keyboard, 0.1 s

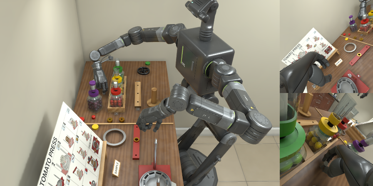R -230 1156 1464, 0 100 0, 39 0 -92, 12, tips 16 33 124, 24 59 125, 6 61 125, -9 41 58, -21 41 52. L 44 857 827, 0 100 0, 97 0 -24, 26, tips 14 -26 124, 24 -67 125, 6 -67 125, -10 -40 66, -22 -39 60. Base. Camera 1191, 0 63 78, 100 0 0

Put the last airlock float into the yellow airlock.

R> r15 x12
